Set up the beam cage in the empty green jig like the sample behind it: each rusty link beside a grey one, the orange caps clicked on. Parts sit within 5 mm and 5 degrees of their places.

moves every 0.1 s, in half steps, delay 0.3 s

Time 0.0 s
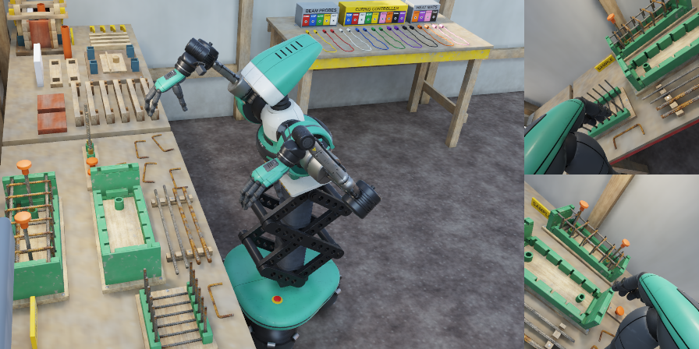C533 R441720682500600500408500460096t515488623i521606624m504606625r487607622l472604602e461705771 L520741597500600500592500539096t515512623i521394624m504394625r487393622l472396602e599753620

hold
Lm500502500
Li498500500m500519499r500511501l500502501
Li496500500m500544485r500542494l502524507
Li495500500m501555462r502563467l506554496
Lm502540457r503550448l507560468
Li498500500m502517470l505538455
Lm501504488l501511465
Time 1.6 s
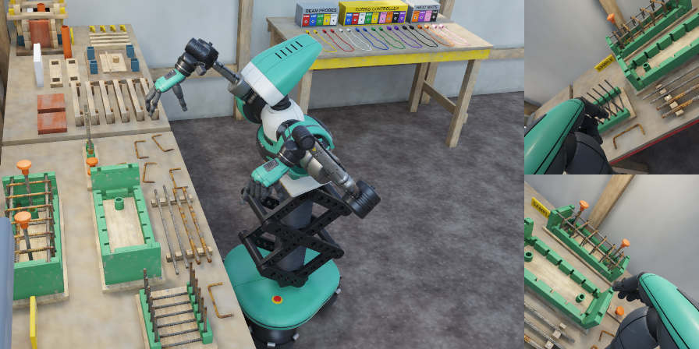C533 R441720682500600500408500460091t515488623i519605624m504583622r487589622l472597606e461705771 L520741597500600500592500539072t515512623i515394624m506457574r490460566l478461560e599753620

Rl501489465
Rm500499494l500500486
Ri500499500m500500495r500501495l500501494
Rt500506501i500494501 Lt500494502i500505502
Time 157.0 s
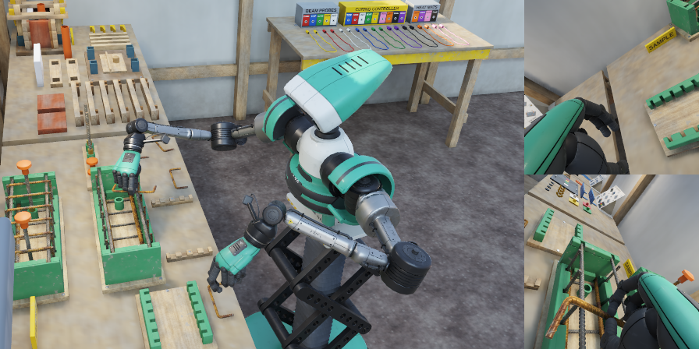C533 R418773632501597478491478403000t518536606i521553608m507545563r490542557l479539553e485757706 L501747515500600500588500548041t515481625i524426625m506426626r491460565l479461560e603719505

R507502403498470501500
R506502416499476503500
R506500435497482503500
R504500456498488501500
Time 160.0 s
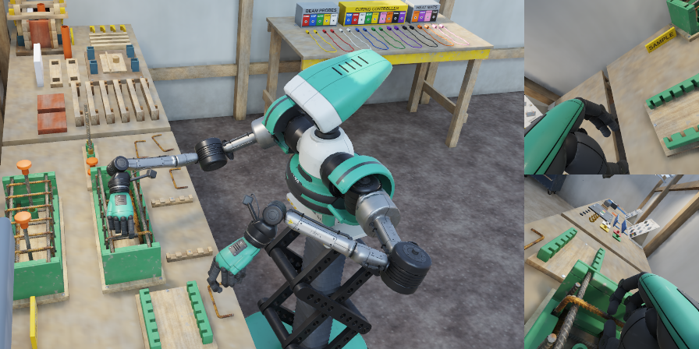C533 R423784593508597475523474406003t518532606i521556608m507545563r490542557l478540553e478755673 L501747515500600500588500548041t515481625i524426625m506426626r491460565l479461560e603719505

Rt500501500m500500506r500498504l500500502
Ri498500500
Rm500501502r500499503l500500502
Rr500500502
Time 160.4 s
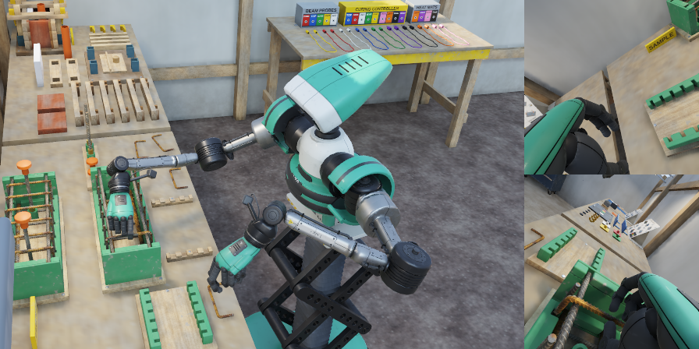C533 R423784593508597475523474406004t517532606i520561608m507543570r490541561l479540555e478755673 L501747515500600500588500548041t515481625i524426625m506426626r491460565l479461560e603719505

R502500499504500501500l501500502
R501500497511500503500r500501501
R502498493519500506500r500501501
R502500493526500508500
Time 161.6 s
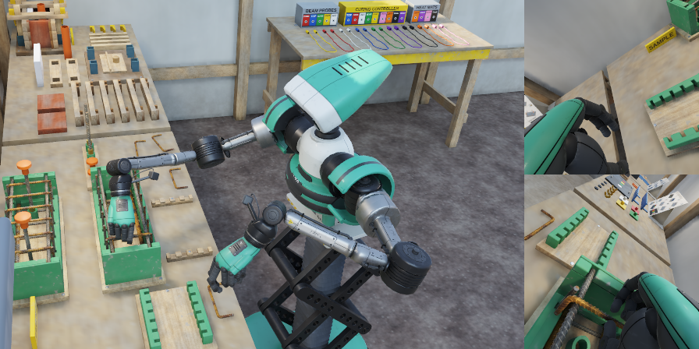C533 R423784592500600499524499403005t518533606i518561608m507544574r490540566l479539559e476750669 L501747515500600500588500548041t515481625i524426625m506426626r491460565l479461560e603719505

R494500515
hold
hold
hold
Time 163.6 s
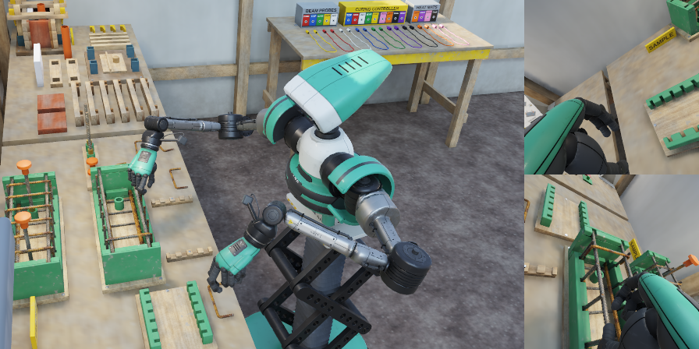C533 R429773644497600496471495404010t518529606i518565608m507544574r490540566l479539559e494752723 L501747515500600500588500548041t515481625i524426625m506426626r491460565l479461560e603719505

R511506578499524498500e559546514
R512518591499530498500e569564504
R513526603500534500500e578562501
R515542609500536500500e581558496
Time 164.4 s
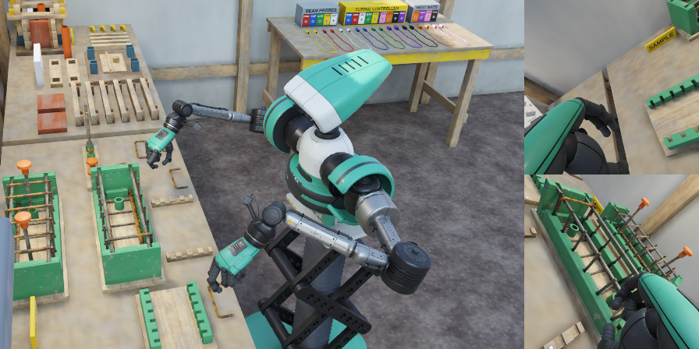C533 R433777683493600495433492426010t518529606i518565608m507544574r490540566l479539559e523756738 L501747515500600500588500548041t515481625i524426625m506426626r491460565l479461560e603719505

R516568592500534500500
R515560583498532501500
R511550570498526501500
R507538552500518500500
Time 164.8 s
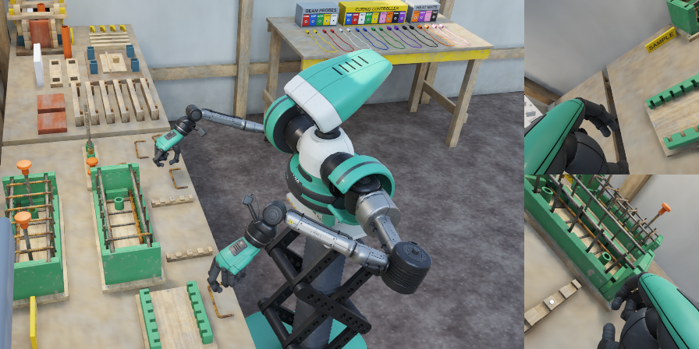C533 R436790704492600496417491445010t518529606i518565608m507544574r490540566l479539559e538764735 L501747515500600500588500548041t515481625i524426625m506426626r491460565l479461560e603719505

R505524534502512499500
R503512516500508500500
R501504504
R500500500
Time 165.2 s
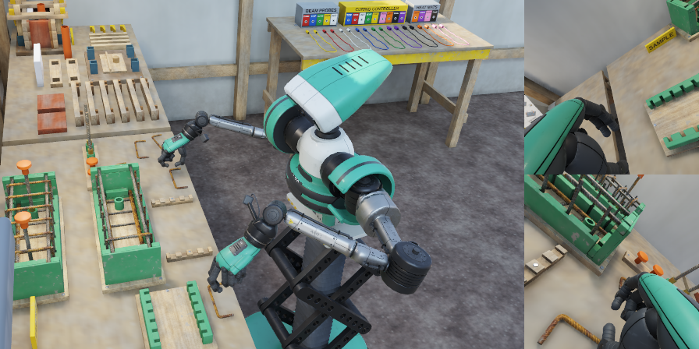C533 R438800719491599496408490462010t518529606i518565608m507544574r490540566l479539559e546768732 L501747515500600500588500548041t515481625i524426625m506426626r491460565l479461560e603719505

hold
R500504500
R500524500
R500548500503502501500
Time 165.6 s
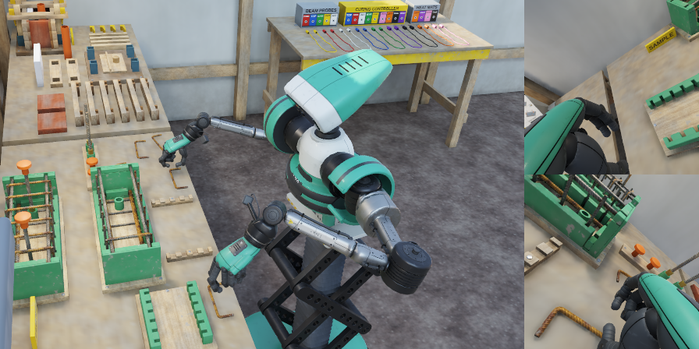C533 R438802721491599496407490465010t518529606i518565608m507544574r490540566l479539559e547769732 L501747515500600500588500548041t515481625i524426625m506426626r491460565l479461560e603719505

R499558498
R499554498500502500500
R500542500500502500500
R500528500
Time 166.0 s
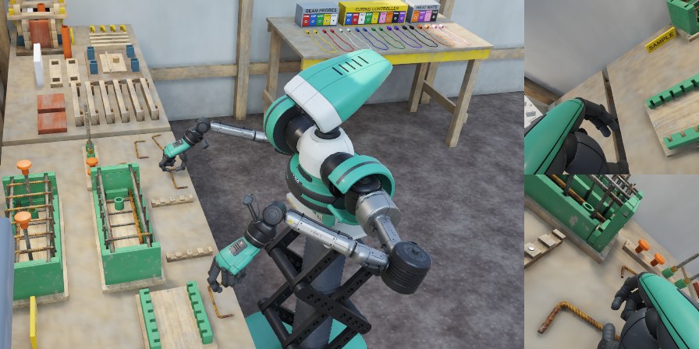C533 R438809721490599497406490466010t518529606i518565608m507544574r490540566l479539559e547770731 L501747515500600500588500548041t515481625i524426625m506426626r491460565l479461560e603719505

R500512500
hold
hold
R500500500
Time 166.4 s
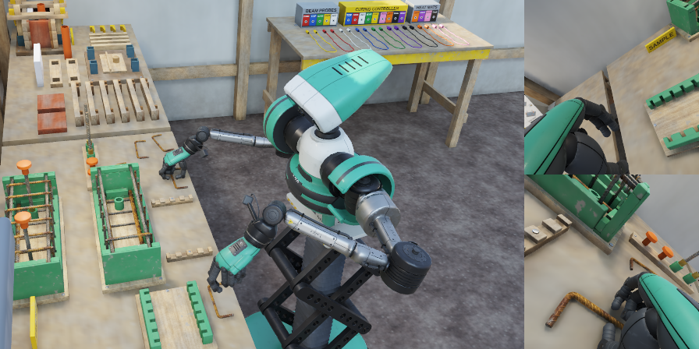C533 R438817721490599497406490467010t518529606i518565608m507544574r490540566l479539559e548772728 L501747515500600500588500548041t515481625i524426625m506426626r491460565l479461560e603719505

R500506500
R500510500
R500500500
hold
hold
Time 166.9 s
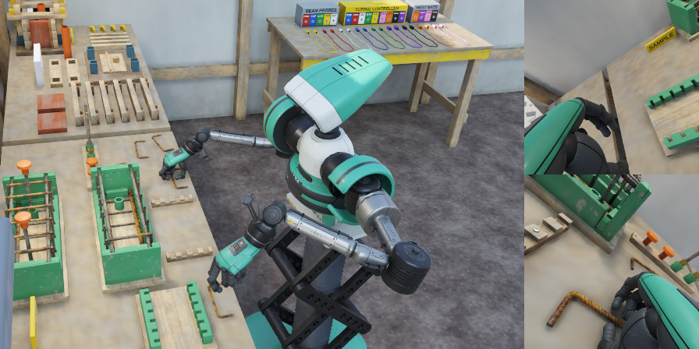C533 R438817721490599497406490467010t518529606i518565608m507544574r490540566l479539559e548772728 L501747515500600500588500548041t515481625i524426625m506426626r491460565l479461560e603719505

hold
Rt500500501
hold
Rt500501501i500498500
R501500502t500505500i500495500
Ri500495500
R500500500i501495500
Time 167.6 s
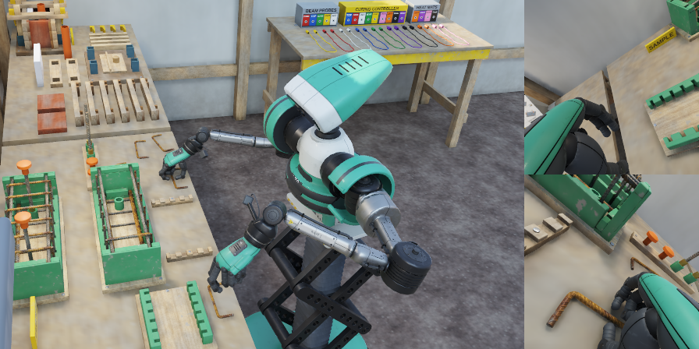C533 R438817721490599497406490467010t518530606i518565608m507544574r490540566l479539559e548772728 L501747515500600500588500548041t515481625i524426625m506426626r491460565l479461560e603719505

Ri501495500
Rt500501500i501495500
Rt500502500i500495500
Rt500503500i500495499
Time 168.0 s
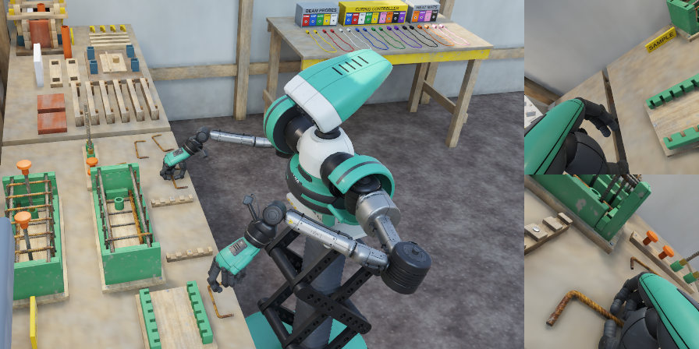C533 R438817721490599497406490467002t518534606i518559608m507544574r490540566l479539559e548772728 L501747515500600500588500548041t515481625i524426625m506426626r491460565l479461560e603719505

Rt500501500i500499499
Rt500501499i500497498
R500502500t500504497i501495497m500500497r500500497l500500498
R500504500t501507496i502492496
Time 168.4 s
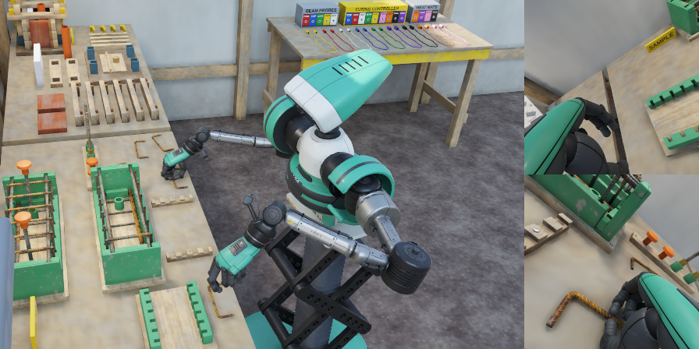C533 R438817721490599497406490467000t517536607i519555608m507544574r490540566l479539559e548772728 L501747515500600500588500548041t515481625i524426625m506426626r491460565l479461560e603719505

R500504500i501493496m500500497r500500497l501500497
Rt501507497i501492496m500500497r500500497
Rm500500497l501501498
Rm500500497r500500497l500500498
R500504500m500500497l500500498
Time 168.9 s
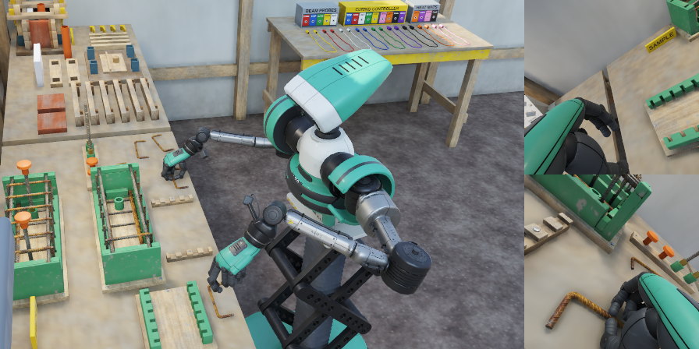C533 R438817721490599497406490467000t518536606i519553608m507544570r490540562l479540556e548772728 L501747515500600500588500548041t515481625i524426625m506426626r491460565l479461560e603719505

Rm500500497r500501497l500500498
hold
Rm500500497r500501498l500501498
hold
Rm500501498r500501498l501499501
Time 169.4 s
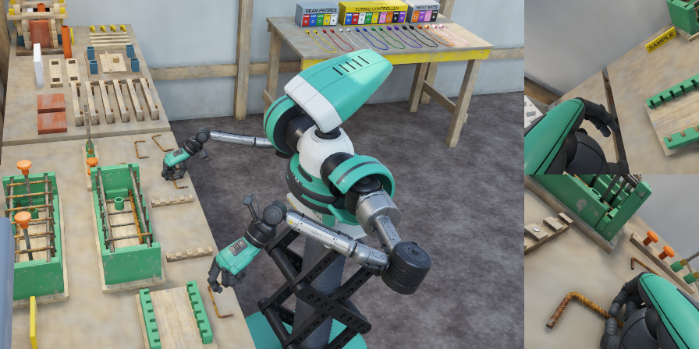C533 R438817721490599497406490467000t518536606i519553608m507544565r490541559l479540553e548772728 L501747515500600500588500548041t515481625i524426625m506426626r491460565l479461560e603719505

Rl501499501
hold
Rl501499501
hold
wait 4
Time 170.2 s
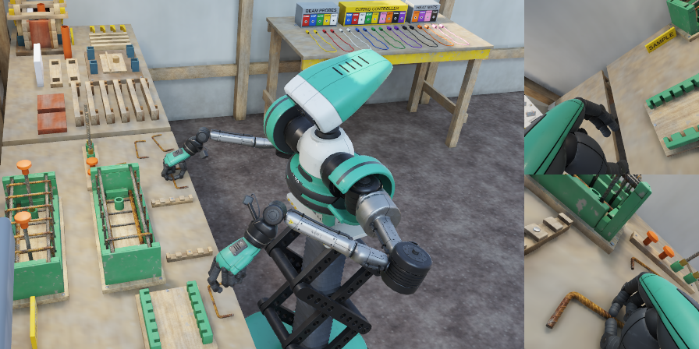C533 R438817721490599497406490467000t518536606i519553608m507545562r490542556l479539553e548772728 L501747515500600500588500548041t515481625i524426625m506426626r491460565l479461560e603719505

hold
R500488500
R500474500500498500500
R497452499498490501500
R498436494498482501500
R494418475498472501500
R491408454496466501500
R487404441496464501500
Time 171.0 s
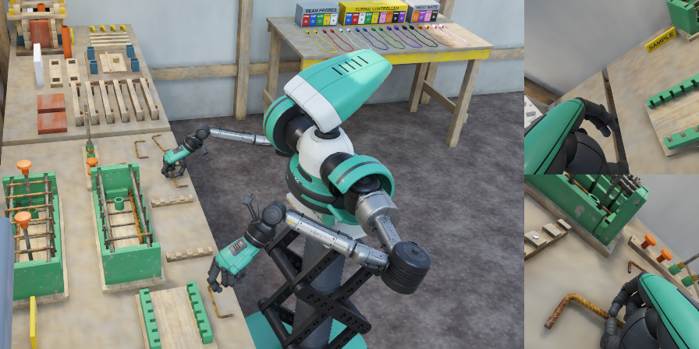C533 R438812721490599496407489464000t518536606i519553608m507545562r490542556l479539553e547771730 L501747515500600500588500548041t515481625i524426625m506426626r491460565l479461560e603719505

R485404437496464501500
R484406434494462502500
R483412432494462502500
R482428422496462501500
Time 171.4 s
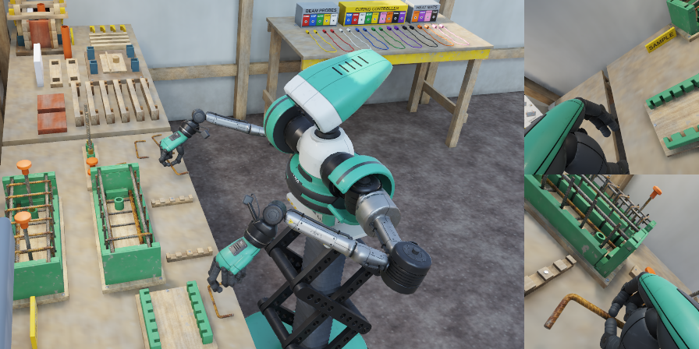C533 R436794713490599492418488445000t518536606i519553608m507545562r490542556l479539553e541766734 L501747515500600500588500548041t515481625i524426625m506426626r491460565l479461560e603719505

R481444411496462501500
R477466400494462502500
R475486393494462502500
R476500390494462502500
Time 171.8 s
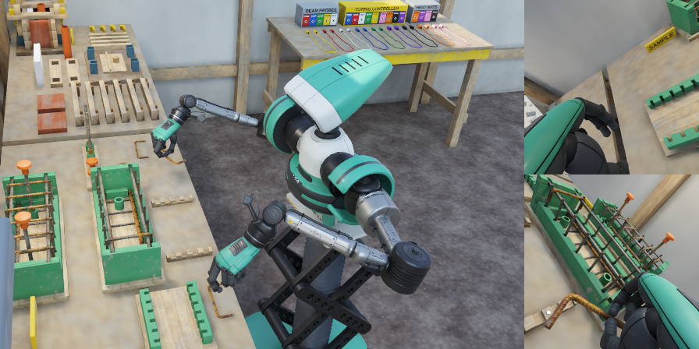C533 R433776698492599487436485424000t518536606i519553608m507545562r490542556l479539553e528759738 L501747515500600500588500548041t515481625i524426625m506426626r491460565l479461560e603719505

R476506390494464502500
R475508393494466502500
R475510394494466502500
R476510390492466503500
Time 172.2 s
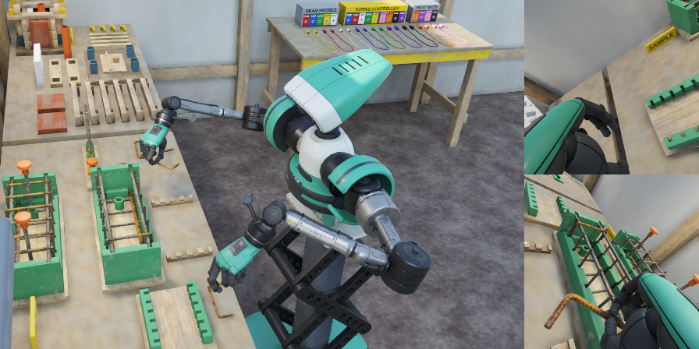C533 R429772675496598483460483410000t518536606i519553608m507545562r490542556l479539553e512750737 L501747515500600500588500548041t515481625i524426625m506426626r491460565l479461560e603719505

R476510384492464503500
R474508384495464504500
R475506386497464503500
R477506387497464503500
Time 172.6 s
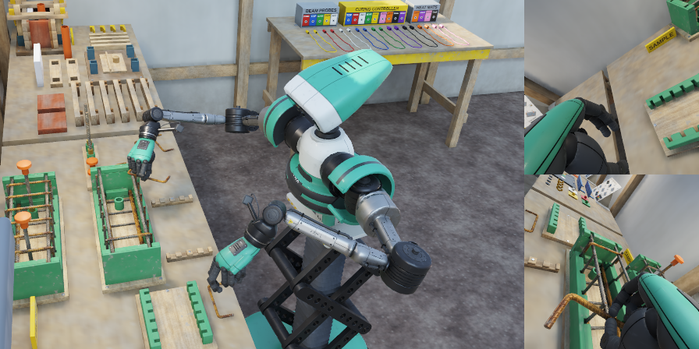C533 R424774653500598479484479404000t518536606i519553608m507545562r490542556l479539553e496751725 L501747515500600500588500548041t515481625i524426625m506426626r491460565l479461560e603719505

R478506391495466504500
R482504407497472503500
R485504423497476503500
R488502445499482503500
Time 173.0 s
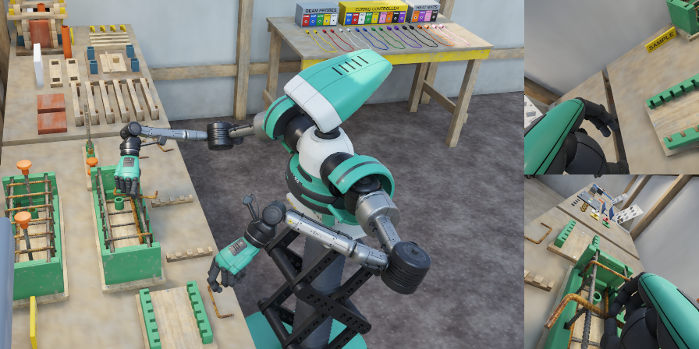C533 R419775629505597477511476403000t518536606i519553608m507545562r490542556l479539553e482754702 L501747515500600500588500548041t515481625i524426625m506426626r491460565l479461560e603719505

R494502464498488501500
R496500482
hold
R500498500501500502500
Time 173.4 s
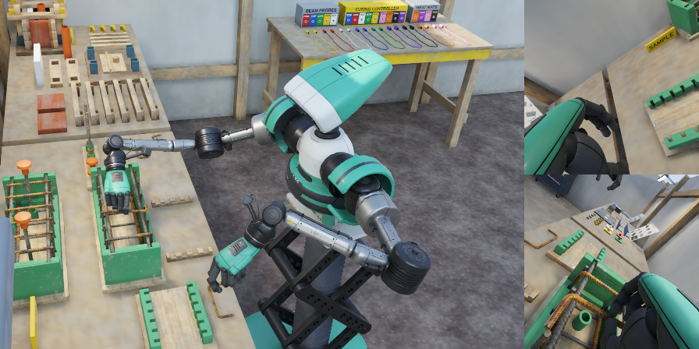C533 R416776612508597476529475408000t518536606i519553608m507545562r490542556l479539553e475749682 L501747515500600500588500548041t515481625i524426625m506426626r491460565l479461560e603719505

hold
R500500500500500500500
R503508501503500495500
R504518501503498491500
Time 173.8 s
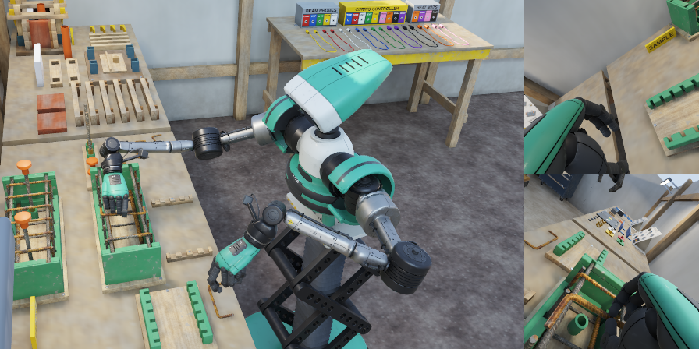C533 R416776609508597475531474409000t518536606i519553608m507545562r490542556l479539553e474747679 L501747515500600500588500548041t515481625i524426625m506426626r491460565l479461560e603719505

R505522503503498489500
R503522501501498491500
R503522501
R502518499502500499500
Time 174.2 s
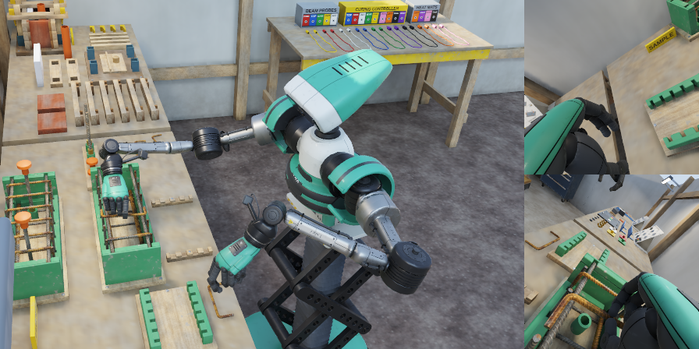C533 R416779610512597477531474408000t518536606i519553608m507545562r490542556l479539553e474747677 L501747515500600500588500548041t515481625i524426625m506426626r491460565l479461560e603719505

R501510502
hold
hold
R500500500
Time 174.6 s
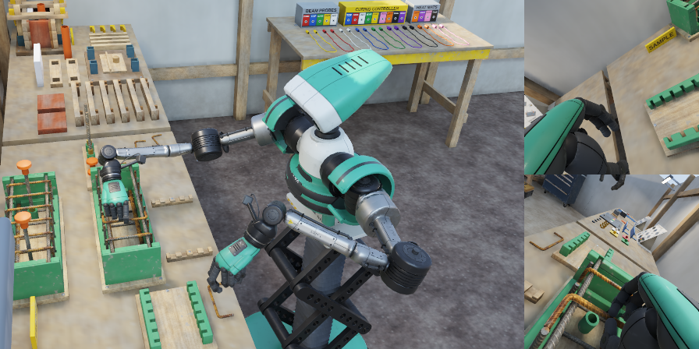C533 R417783610515596478531474408000t518536606i519553608m507545562r490542556l479539553e474747675 L501747515500600500588500548041t515481625i524426625m506426626r491460565l479461560e603719505

Rt500506497i501494496l500499501
Rt500502499i500498499
Rt500499500i500501500l500501500
Rl500501499
Rt500498500i500502500
Rt500497500i500503500
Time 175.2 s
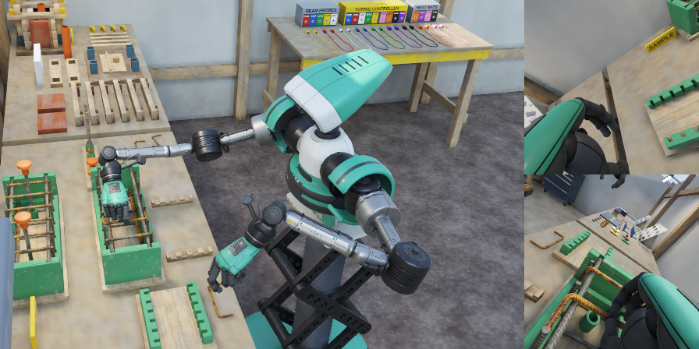C533 R417784610515596478530474408000t518536606i519553608m507545562r490542556l479538554e474747675 L501747515500600500588500548041t515481625i524426625m506426626r491460565l479461560e603719505

Rt500495500i499506500m500500501r500500501l501500501
Rt500497500i499506500m500499505r500499502l501500502
Rt500500501m500498507r500499506l500501504
Rt500502500m500498508l500500503
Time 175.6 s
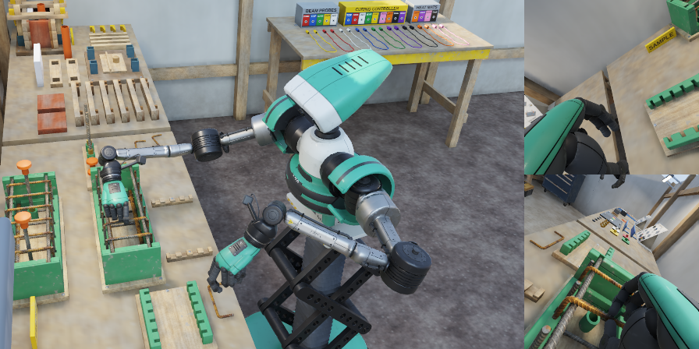C533 R417784610515596478530474408002t518533606i519556608m507545562r490542556l478539553e474747675 L501747515500600500588500548041t515481625i524426625m506426626r491460565l479461560e603719505

Rt500502500m499500506l500500503
Rm499501504r500500502
Rm500500502r500500502l500500502
Rm500500502
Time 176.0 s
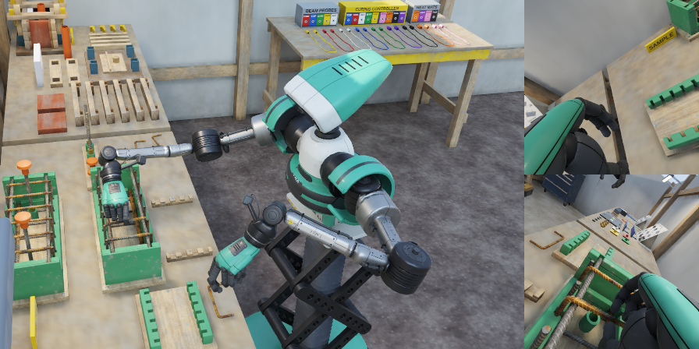C533 R417784610515596478530474408005t518532606i518561608m507543571r491541562l479539557e474747675 L501747515500600500588500548041t515481625i524426625m506426626r491460565l479461560e603719505

Rm500500501r499500502
R502500499507500502500r499500502
R501500496514500504500r500500502
R502500493522500508500i500499499
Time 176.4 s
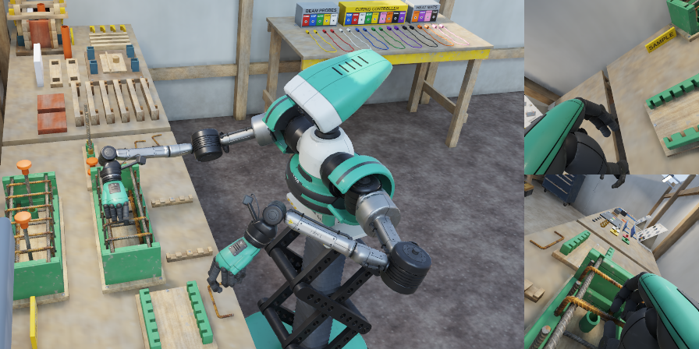C533 R417784610515596478530474408005t518532606i518562608m506543574r490541564l478539559e474747675 L501747515500600500588500548041t515481625i524426625m506426626r491460565l479461560e603719505

R504500492526500508500
R504498492526500508500
R502498493519500506500
R502498493512500504500
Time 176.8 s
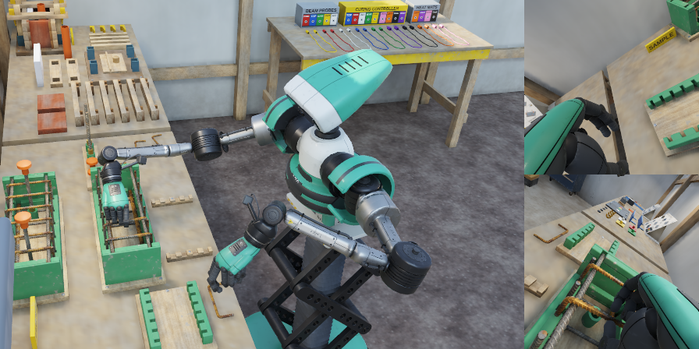C533 R417784609511599489531486406005t518533606i518561608m506543574r490541566l478539559e474746674 L501747515500600500588500548041t515481625i524426625m506426626r491460565l479461560e603719505

R504500492
R503500495
hold
R498500507
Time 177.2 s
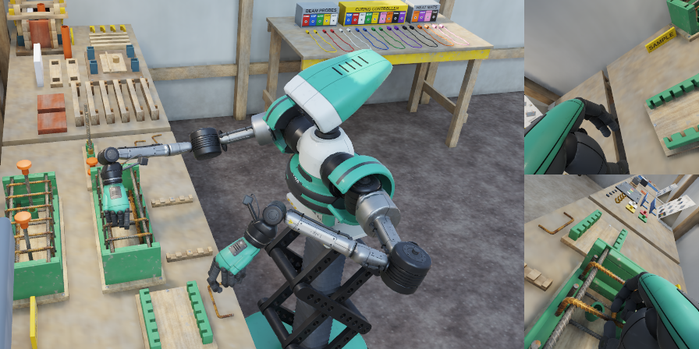C533 R417784608507600502531500405005t518532606i518561608m506543574r490541566l478539559e473744672 L501747515500600500588500548041t515481625i524426625m506426626r491460565l479461560e603719505

R496500514
R496500512
hold
R500498500
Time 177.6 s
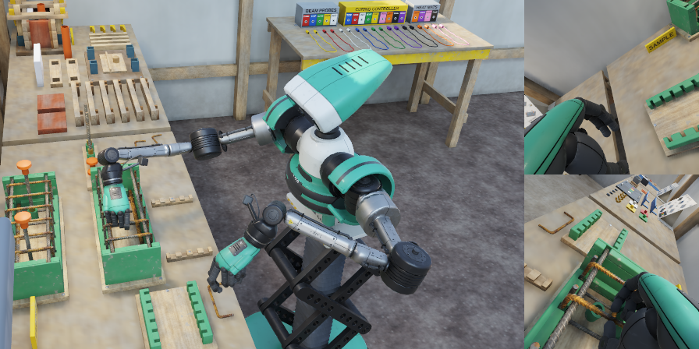C533 R417784609507600502531500405005t518532606i518561608m506543574r490541566l478539559e473744672 L501747515500600500588500548041t515481625i524426625m506426626r491460565l479461560e603719505

hold
R500496500t500498500i500503500
R502478499t500497500
R503458497
R517454488501508502500
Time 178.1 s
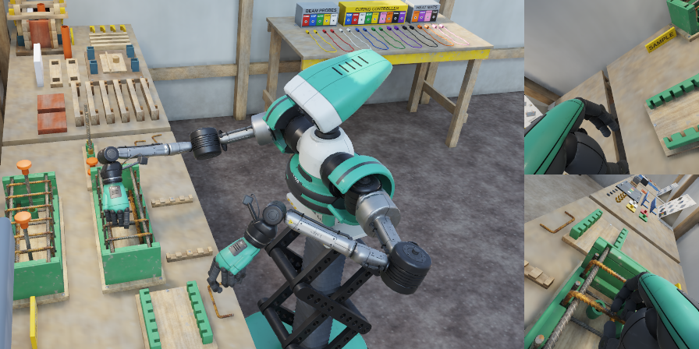C533 R417784610507600502531499405005t518532606i518561608m506543574r490541566l478539559e473744673 L501747515500600500588500548041t515481625i524426625m506426626r491460565l479461560e603719505

R534466476501518502500e506518538
R554480465501528502500
R566490457499536503500
R573494452497540503500
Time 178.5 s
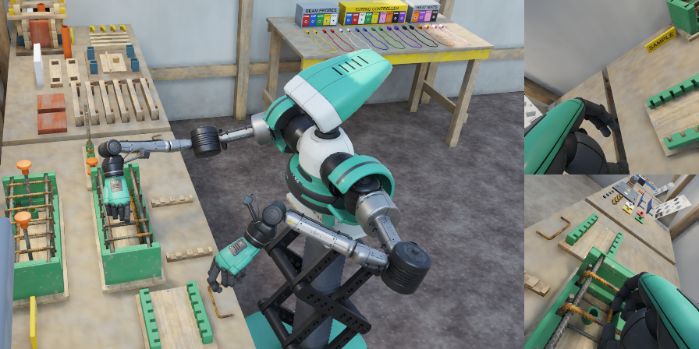C533 R419777608506600502527500404009t517530606i518564608m506543574r490541566l478539559e473743674 L501747515500600500588500548041t515481625i524426625m506426626r491460565l479461560e603719505

R574494450496540501500
R574492450496538501500
R574494450497538503500
R574494450499540503500
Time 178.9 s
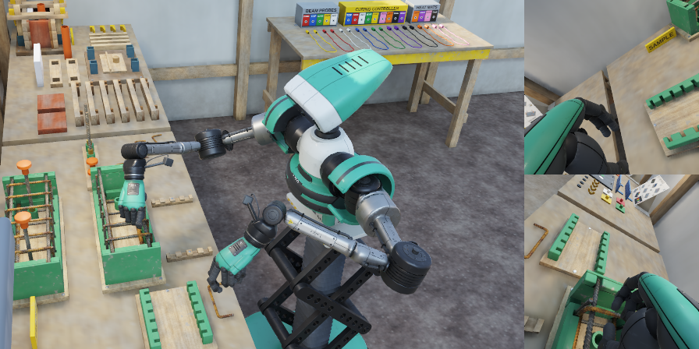C533 R433775599504600500502500400009t517530606i518564608m506543574r490541566l478539559e476751684 L501747515500600500588500548041t515481625i524426625m506426626r491460565l479461560e603719505

R574494450499540503500
R572500451499540503500
R570508451499538503500
R567516454499538503500
